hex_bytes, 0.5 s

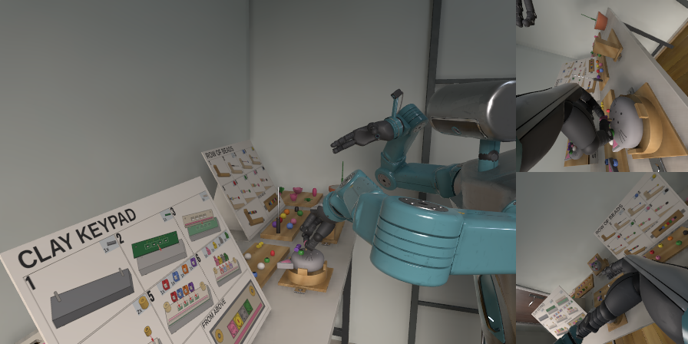R 255 96 1010, -55 12 -83, -75 39 54, 96, tips 15 -12 123, 21 106 124, 4 106 125. L 106 329 849, -52 85 11, 3 14 -99, 0, tips 18 -35 106, 19 -56 108, 7 -44 65. Camera 408, 0 18 98, 100 0 0

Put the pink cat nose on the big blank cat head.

8008007FF80080080000080080080080080080080080080083280E8598117F47FCFF9800800800800800800800800800
